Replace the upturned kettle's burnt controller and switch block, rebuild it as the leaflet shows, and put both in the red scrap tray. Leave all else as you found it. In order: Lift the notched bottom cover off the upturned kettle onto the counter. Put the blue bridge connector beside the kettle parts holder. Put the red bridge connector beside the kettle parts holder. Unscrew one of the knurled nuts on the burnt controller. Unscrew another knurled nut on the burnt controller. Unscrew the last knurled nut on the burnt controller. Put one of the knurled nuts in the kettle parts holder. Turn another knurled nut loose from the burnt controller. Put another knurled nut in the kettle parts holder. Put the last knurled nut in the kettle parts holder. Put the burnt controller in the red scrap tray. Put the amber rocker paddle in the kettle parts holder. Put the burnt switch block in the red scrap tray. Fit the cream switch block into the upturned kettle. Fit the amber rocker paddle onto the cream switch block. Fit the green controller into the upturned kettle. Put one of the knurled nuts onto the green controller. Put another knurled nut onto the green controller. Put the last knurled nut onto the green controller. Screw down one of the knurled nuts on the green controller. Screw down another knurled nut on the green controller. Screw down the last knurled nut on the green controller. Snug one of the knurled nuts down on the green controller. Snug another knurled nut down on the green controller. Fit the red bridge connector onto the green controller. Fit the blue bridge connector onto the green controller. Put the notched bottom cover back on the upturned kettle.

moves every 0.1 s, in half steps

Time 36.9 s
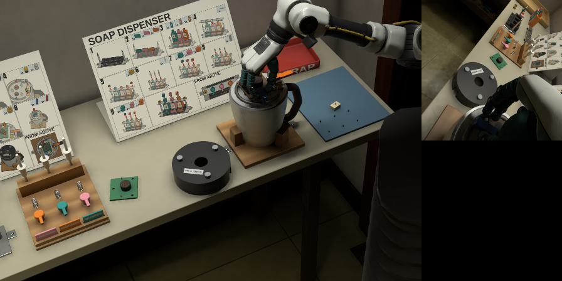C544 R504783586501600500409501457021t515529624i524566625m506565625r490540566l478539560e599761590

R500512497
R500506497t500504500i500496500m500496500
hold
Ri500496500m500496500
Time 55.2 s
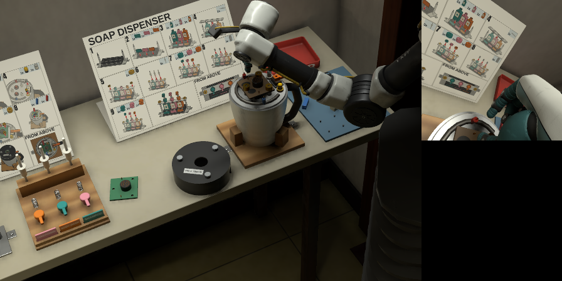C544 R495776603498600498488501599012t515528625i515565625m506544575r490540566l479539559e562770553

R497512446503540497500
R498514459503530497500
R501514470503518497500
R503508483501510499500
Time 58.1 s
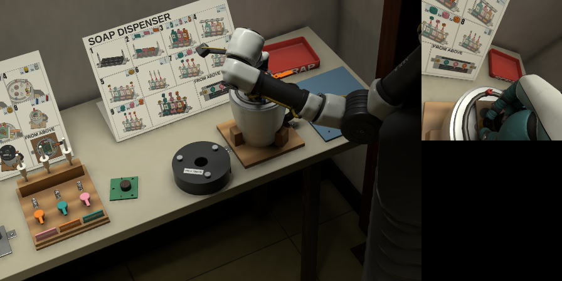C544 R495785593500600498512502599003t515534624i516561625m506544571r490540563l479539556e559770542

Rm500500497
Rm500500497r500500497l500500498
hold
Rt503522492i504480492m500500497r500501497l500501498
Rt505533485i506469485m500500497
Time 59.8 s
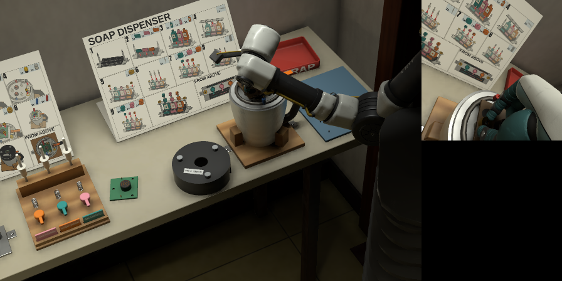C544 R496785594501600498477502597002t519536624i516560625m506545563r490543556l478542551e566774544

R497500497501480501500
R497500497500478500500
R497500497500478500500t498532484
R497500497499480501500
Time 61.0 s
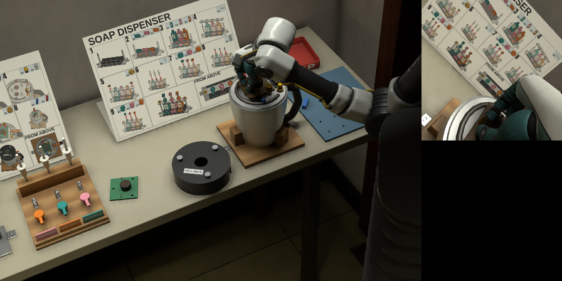C544 R496785594501600499439501580002t519536624i516560625m506545563r490543556l478542551e575776550

hold
hold
hold
R504498499t505525490i505475489
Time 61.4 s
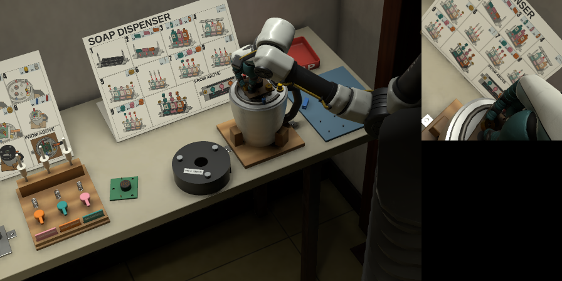C544 R495785593501600499438501579002t509536623i516560624m506545563r490543556l478542551e575776550

R504494499497506500500t503509497i502491497
R504490499497540503500t501499500i500501500
R504486499499576507500t501497500i500503500
R504486496500594508500t500496500i499504500
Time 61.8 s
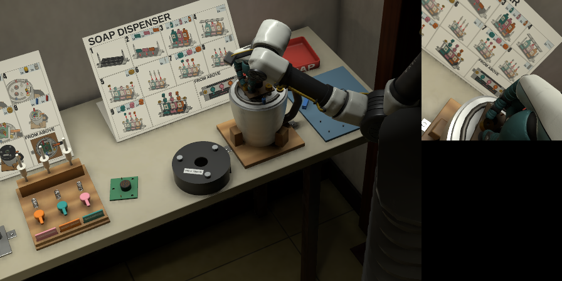C544 R495785594498600498460501592005t510533623i516563625m506545563r490543556l478542551e571776546

R503490494501600510500
R501494496501600510500
R501496499503594508500t505503501i500497501m500499511r500497510l501498509
R501502499501560504500
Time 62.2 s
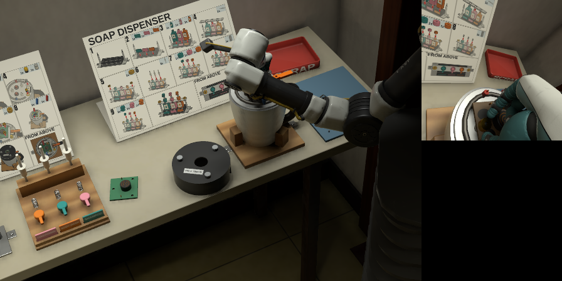C544 R495784593491600502527500596009t511531624i515565625m506544565r490542557l478541552e560771541

R501506499i500496500
R503506497500500500500t502502500i500497499
R503502497500484500500t501507498i501492498m500500499r500500499l500500499
R501500499500444500500t501513496i502488496m500500497r500500497l500500497
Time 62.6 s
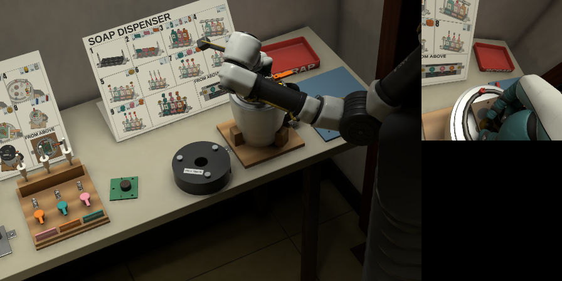C544 R495785593490599503534500594005t515533624i515562625m506544574r490540565l479539559e559770541

R500498500500402500500t501514495i502486495
R503498500500378500500t501514495i503485495m500500497r500500497l501500497
R501498501500374503500m500500497r500500497
R500498500500380503500t500513496m500500497l501501498
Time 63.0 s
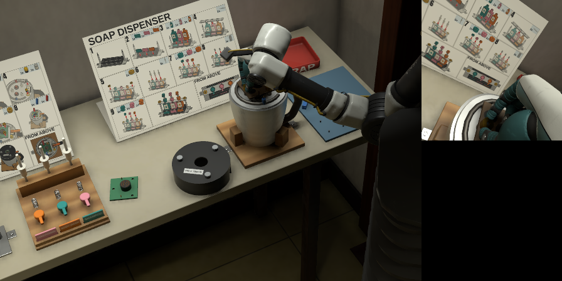C544 R495785594491600495460501592003t515534624i516561625m507544570r490540562l479539556e574777548

R499496499501388501500i502487496m500500497r500500497l500501498
R497496497500394500500
R499496496500392500500m500500497r500501497l500500498
R499496496499406501500
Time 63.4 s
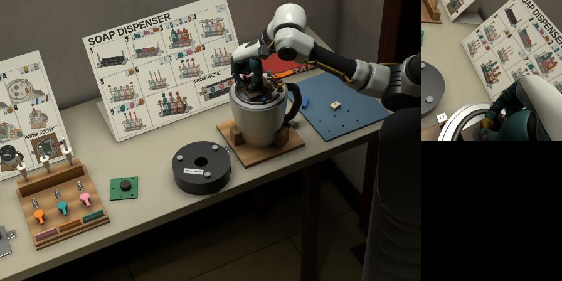C544 R495785594497600492407501538003t515534624i516561625m507544567r490540559l479540553e589772572

R500496497496444501500m500500497r500501498l500501498
hold
R500498494499496501500t499512496i501487496m500501498r500501499
Rt499511496i501488496l500501499
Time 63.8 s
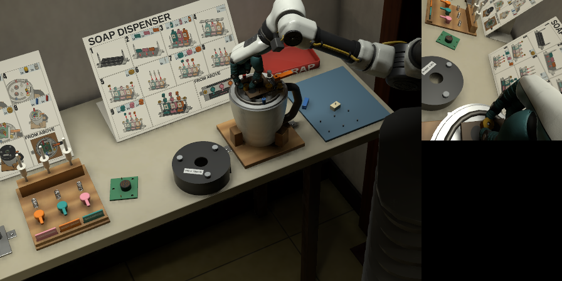C544 R495785594499599490401501514003t515534624i516561625m507544564r490541557l478541552e592768581

Rt499509497i501490497
R500496497500502500500t500504499i501495499
R500496497500508500500t501500500i501500500m500499501r500499500l500499501
R500494497500536500500t501497500i501502500
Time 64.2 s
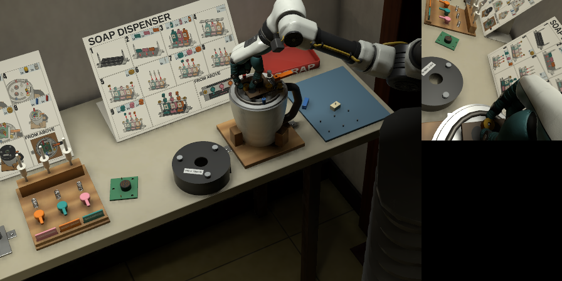C544 R495785593498599490401500515004t514534624i515562626m507545563r490542556l478542551e592768580

R501494499501572499500t501497500i500504500
R501492496501598499500
R501494496501606499500
R501496496501608499500t500498500i499500500m500500504r500499502l501499502
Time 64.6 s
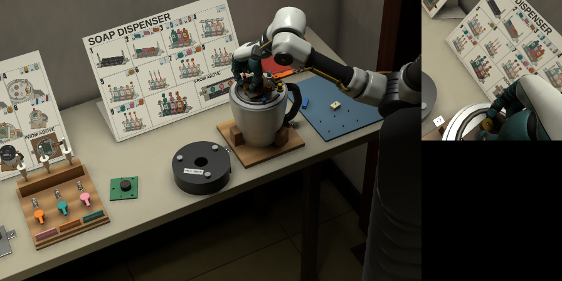C544 R495784593493599492427501569009t515531624i516566626m507544564r490541557l478541552e583776560

R501498496501614499500m500500506r500499506l501499504
R501498496501620499500t500504501i500494500m499500510r500500509l501498507
R500500494501626499500
R499500496501622499500
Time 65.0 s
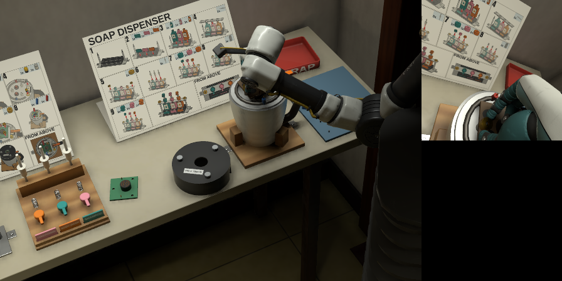C544 R495785593489599499500501600006t515532625i515563626m506544573r490540565l479539558e566774542

R500500497501582499500t501503498i501495498m500500501
R501498496501526499500t501502499i500497499l500500501
R503498497501458499500i500496499
R503498500500406500500t501501500i500498500
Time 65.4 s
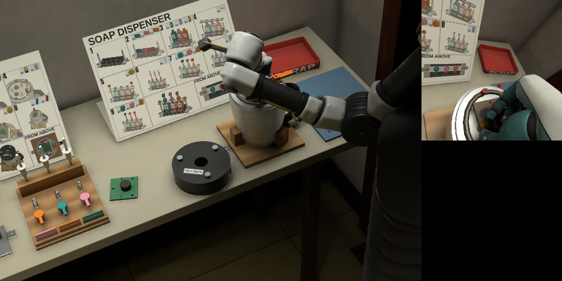C544 R495785593490599502524501597005t514533624i515562626m506544574r490541566l479539560e561772541

R503498500500380500500t501506499i501492498m500500499r500500499l500500499
R500498500500374500500t500512496i502488496m500500497r500500497l501500497
R499498499501378501500t500514496i503486495
R499498499501386501500t499512496m500500497r500500497l501501497
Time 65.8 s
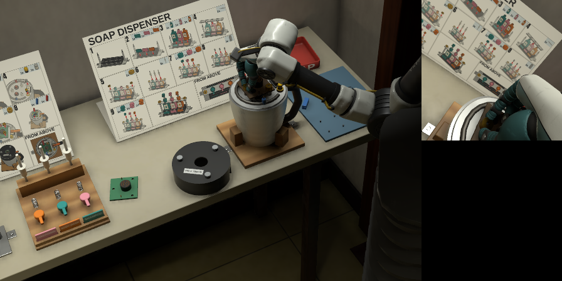C544 R495785594492599494444501583003t515534624i516560625m506544572r490541564l479539557e578777553

R497498497500392500500t500514496i502486496m500500497r500500497l501500497
R499498496500392500500i502485495m500500497
R499496496499402501500t501510497i501490497l500500499
R501496496499442501500t501503499i501497499m500500501r500500501l500500501
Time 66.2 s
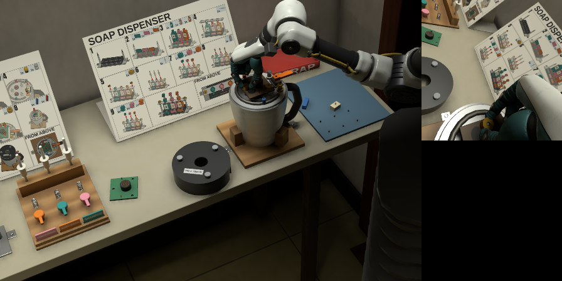C544 R495785594498600491403500524003t514534624i516561626m506544569r491540561l480539555e590770577

R501494496497492500500t500498500i500501500m500500502
R500494494499546501500t499496500i500503500
R500492494499584501500t499495500i500503499r500500501
R503492494500602500500t500497500
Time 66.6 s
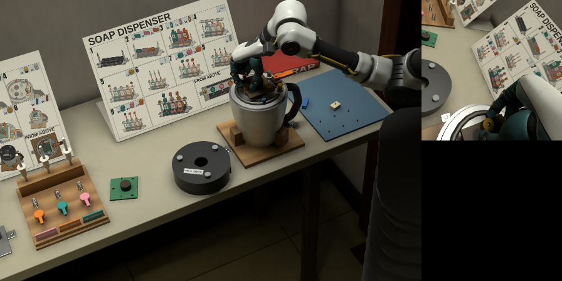C544 R495785593496599490410500544008t514531624i516563626m506544571r491540562l479539556e588773571

R503494497501608499500i500501500l500500501
R501498499501610499500t501499500
R500498497501616499500
R500498497501624499500t501505500i500495500m500499503r499500503l500500503
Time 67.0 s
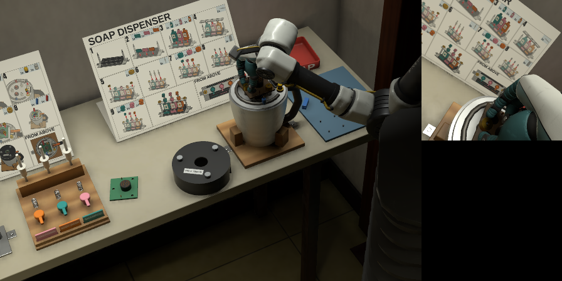C544 R495785593490599495466501594011t515529624i516565626m506544571r491540563l479539557e573776547

R500500494501628499500i499495500
R499500496503608497500t500503500i499497500m500500503
R499498496503560497500t500503499i500496498
R501498499501498499500t501507497i502491496m500500497r500500498l500501498
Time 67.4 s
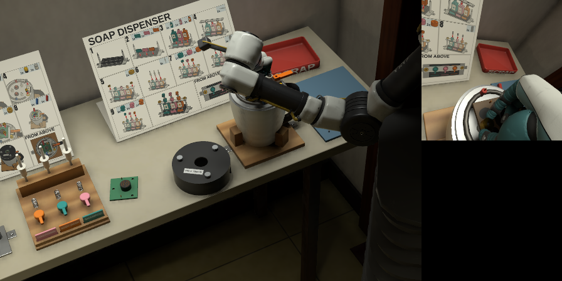C544 R495785593490599503535500594005t515533624i515562626m506544574r490540566l479539559e559770541

R504498499500436500500t502512496i502487495r500500497l501500497
R504498499500394500500
R503496500500376500500m500500497r500500497l501501498
R500496500500374500500t499511497m500500497r500500497l501500498
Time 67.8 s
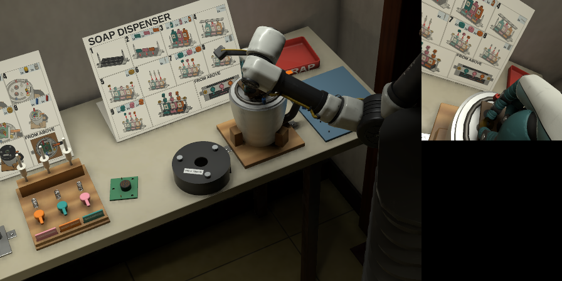C544 R495785594491600497475501597003t517534624i516561625m506543571r490540563l479539556e571776545

R499496499501382501500m500500497l500500498
R499496499500390503500m500500497r500500497l500500498
R499496499499394501500
R500496497499394501500t499511496m500500497r500501497l500501498
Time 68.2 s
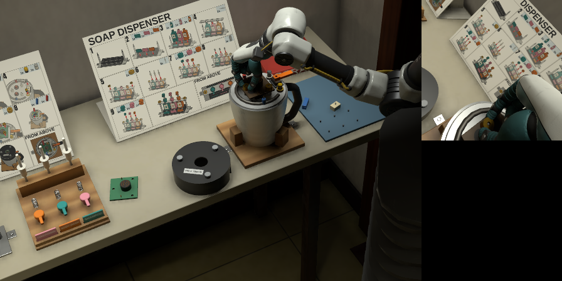C544 R495785594496600491413500550003t516534624i516561625m507544567r490540559l479540554e587774567

R500494497499418501500t500506498i501494498m500500499r500500499l500500499
Rt501500500i500499500m500500501r500500501l500500501
R499492496499514501500t500497500i500502500m500500502
R500492494500564500500
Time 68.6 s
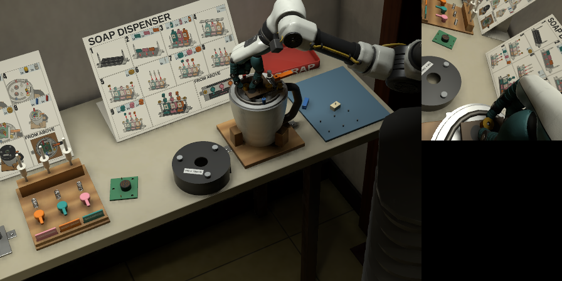C544 R495785594498599490402500521005t517533624i515562625m507543567r490540559l478540554e591769578

R501492496500594500500
R501494496500606500500
R501496499500608500500
R503498497500614497500
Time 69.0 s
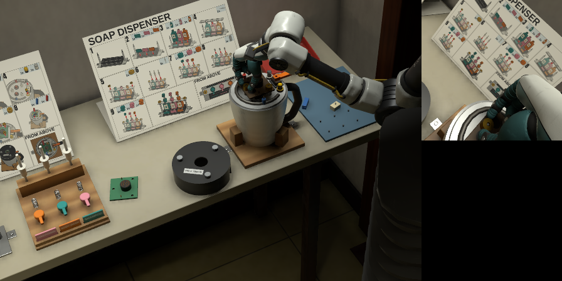C544 R495784593491599493438500578007t516532624i516564625m507544567r490540560l478540554e580777555

R503498497500622497500t499500501m500500506r500500505l501499504
R500500494501628499500t499502501i500497501m500500507r500500506l501499505
R499502496503628497500t499501500i500499500
R499500496503590497500t501507498i501493498m499500500r500500501l500500501
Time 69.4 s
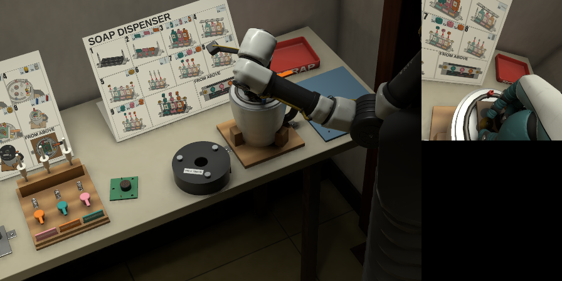C544 R495785593489599501518501598006t515533624i515563626m507543574r490540565l479539559e563772541

R500498497501538499500t501512496i502488496m500500497r500500497l500500497
R504498499500472500500t501513496i502487496l501500497
R503496500500416500500m500500497r500500497
R503496500500384500500m500500497r500500497l501501498
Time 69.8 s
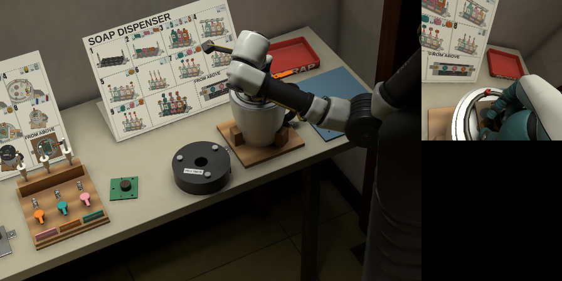C544 R495785593490599500510501600003t515534624i516561625m507544571r490540562l479539556e564773542

R501496501501372501500m500500497l501501498
R500496500501378501500m500500497r500500497l500500498
R499496499501386501500m500500497r500501497l500500498
R499496499500392500500
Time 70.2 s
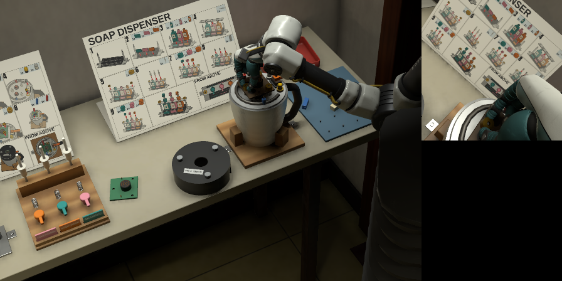C544 R495785594493600493432500573003t516534624i516561625m507544567r490540559l479539554e581777557

R499496499499392501500m500500497r500501498l500501498
R499496496499398501500t500510497i501491497
R499494496499436501500t500504499i500497499m500500499l501500500
R500494497497484500500t500499500i500501500m500500502r500500501l500499501
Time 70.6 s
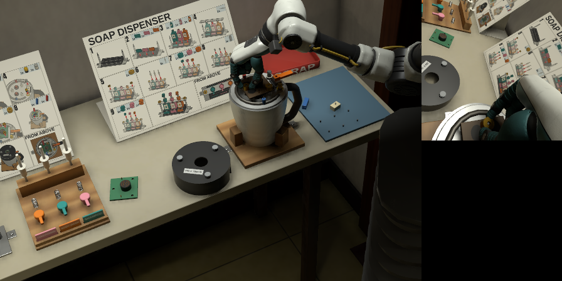C544 R495785594499600491402500517003t516534624i515562625m507544564r490541557l479540552e591769579

R500492497499536501500t500497500i500502500
R501492496499578501500
R501492496500600500500
R501496496500608500500
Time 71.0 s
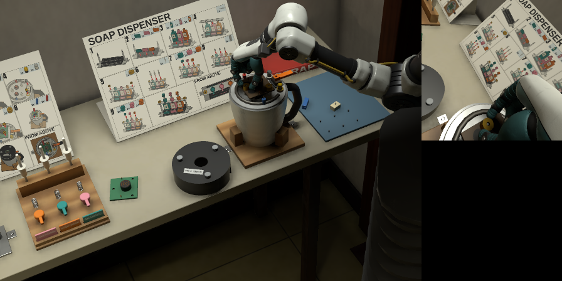C544 R495784593494599491417500556007t516532624i515564625m507544566r490541558l478539553e586775566

R500498497501610499500
R500498497500616497500
R501498496500624497500t499503501i500497501m499500508r500499508l501500507
R501502496501628499500
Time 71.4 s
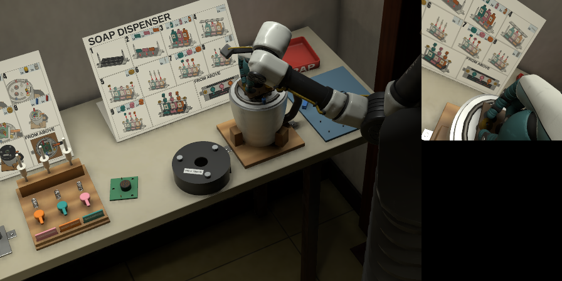C544 R495784593489599496483502599007t515532624i515564625m507543568r491541560l479539554e569775544

R500502494503616497500i500496500
R500500497503568497500t500503499i500496499l500500501
R501498499501512499500t502508497i501492497m500500498r500501498l500500498
R504498499500448500500t502509497i501491497m500500497r500500497
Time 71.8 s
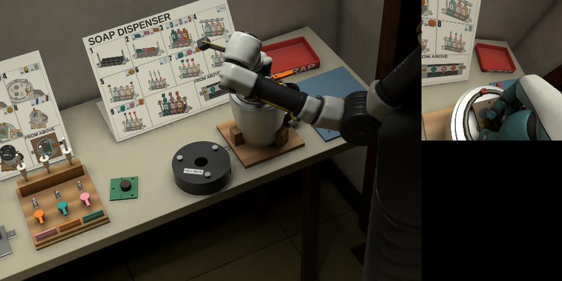C544 R495785593490599503534500594005t514533625i515562626m506544574r490540566l479539560e559771541

R503498500500400500500t502510497i501490497l501500497
R503496500500378500500t502512496i502489496m500500497r500500497
R500496500500376500500t500513496i502489496m500500497l501500497
R499496499501382501500t499514496i502487496m500500497r500500497
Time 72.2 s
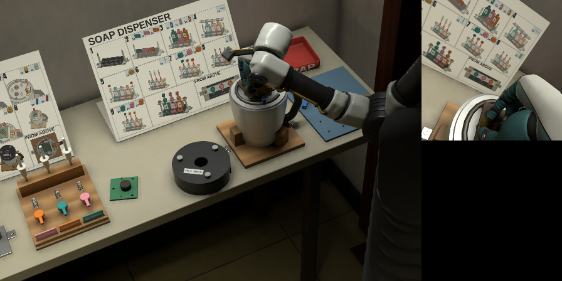C544 R495785594492600495458501591003t517534624i516561625m506544570r491540562l480539556e575777549

R499496499500388503500m500500497r499500497l500500498
R497496497499392501500m500500497l500500498
R497496497499394501500m500500497r500501497l500500498
R500496497499410501500
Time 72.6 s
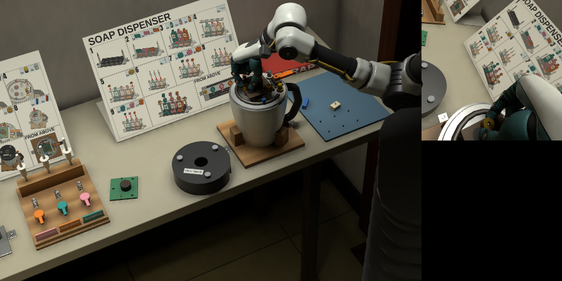C544 R495785594497600491407500536003t515534624i515561625m506544566r490540559l479539553e589772573

R500496497499450501500t501513496m500500497r500501498l500501498
R499496496497482500500
Rt501511496i502488496m500501498r499501499
Rt501510496i502489496l500501499
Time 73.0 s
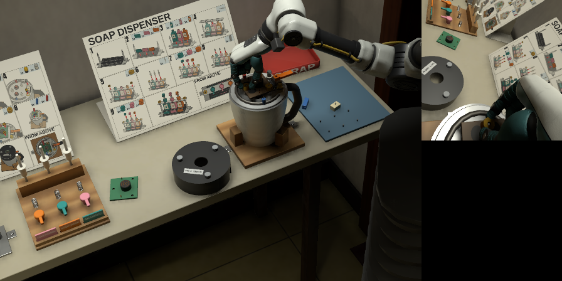C544 R495785594499599490401500513003t515535624i515561625m506544564r490541557l479540552e592768581

Rt501508497i502491497
R500496497500504500500t501504499i501496499
R500494497500510500500t500500501i500501500m500499500r500499500l500499501
R501492496500540500500t500498500i499503500
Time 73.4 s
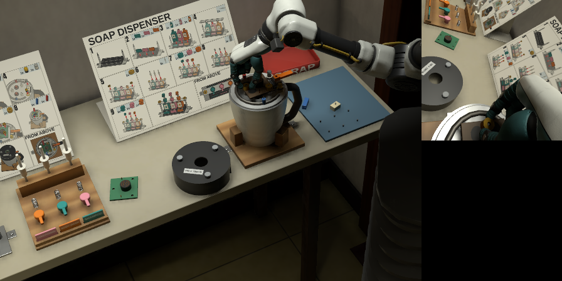C544 R495785594499599490401500516005t514533624i516562625m506545563r490542557l478541551e592768580

R503492497500576500500t500496500i499505500
R501494496500600500500
R500496497501606499500i500502500
R500498497501608499500t500498500i500499500m500500502r500500503l501499502
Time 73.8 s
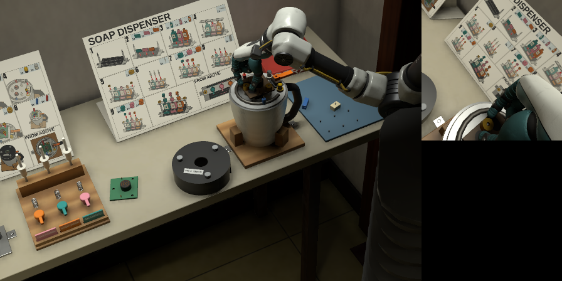C544 R495784593493599491428501569011t514530624i515567625m506544563r490541557l478540552e583776560

R501498496501616499500m500499507r500499504l501499505
R501498496500624497500t501505500i501495500m500499511r500500509l501499507
R500500494500628497500i501494500m500500509r500500507
R499502496503620497500
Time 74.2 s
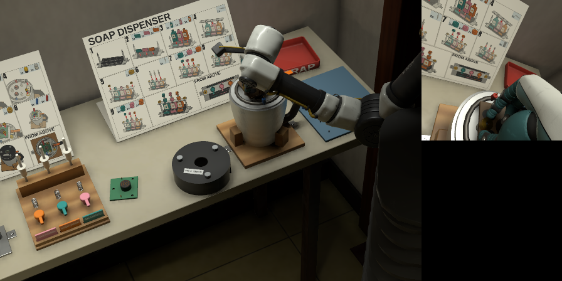C544 R495785593489599498503502600006t515532624i516563626m506543573r490540565l479539558e565774542

R500500497503576497500t500501499i500497499m500501501r500500501
R503498497501518499500t501506498i501492497m500500498r500500498l500501499
R504498499500452500500t502512496i502487496m500500497r500500497l501500497
R503498500500404500500t502513496i502487496m500500497r500500497
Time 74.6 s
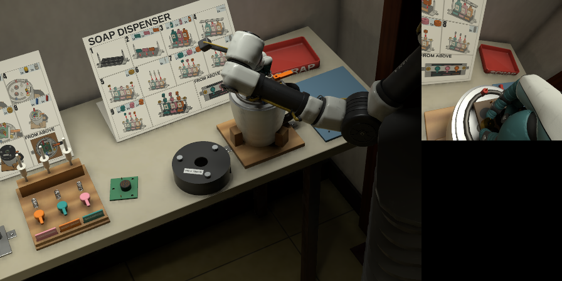C544 R495785593490599501523501597004t515534624i516561625m506544573r490540564l479539558e562772541

R503496500500378500500t501513496m500500497r500500497l501501497
R501496499501374501500i501488496m500500497r500500497l501500497
R499496499501382501500m500500497r500500497
R499496499501388501500i502487496m500500497r500500497l500500498
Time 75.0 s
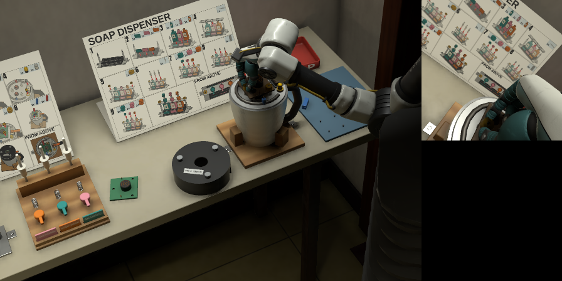C544 R495785594492600494442500581003t516534624i515561625m506544569r490540561l480539554e579777553

R499496499500392500500
R500496497499394501500m500500497r500501497l500501498
R500496497497408500500t500508497i501492497m500500499r500500499l500500499
R500494497497448500500t500502499i500498499m500500501r500500501l500500501
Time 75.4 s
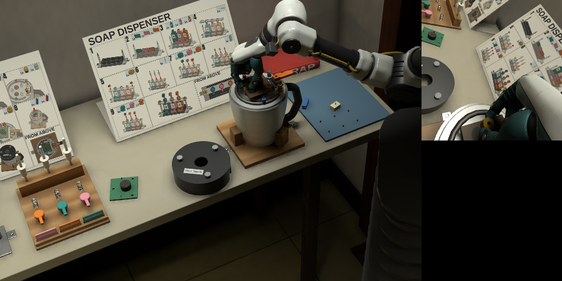C544 R495785594499600491403501523003t516535624i516561625m507544566r490541558l479540552e591770577

R500494497499500501500t500498500i499501500
R500492494499552501500t500496500i500503500
R501492496499586501500
R501492496500602500500
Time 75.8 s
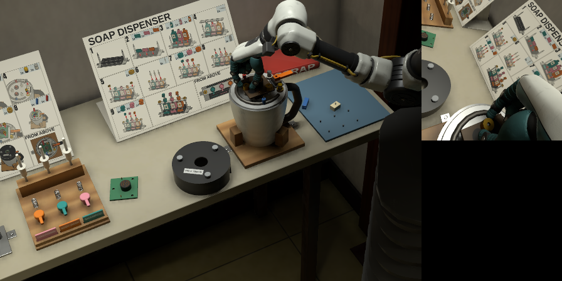C544 R495784593495599490411500546008t516531624i516564625m507544568r490540560l479540554e588773570

R501496499501608499500t500499500m500500501r500500501
R500498497501614499500
R500498497501618499500t500499501m500500502r500500502l500500502
R501500496500624497500t499503501i499496500m500500506r500500506l500499506
